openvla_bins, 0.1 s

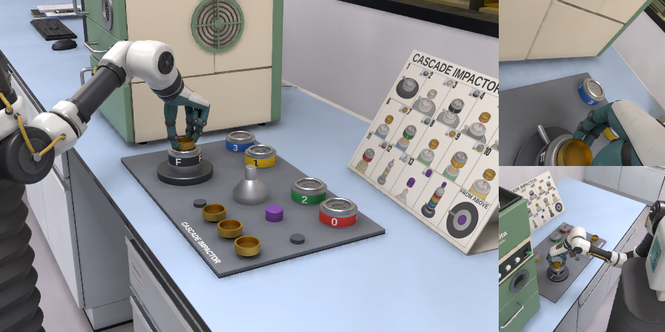R -141 -59 1388, 0 92 39, 56 -32 77, 37, tips 16 19 125, 24 71 126, 6 71 125, -10 43 56, -22 42 51. Base. Camera 581, 0 -92 -39

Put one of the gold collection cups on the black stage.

128 128 128 128 128 128 61 128 128 128 128 128 128 128 128 128 128 128 128 128 128 128 128 128 128
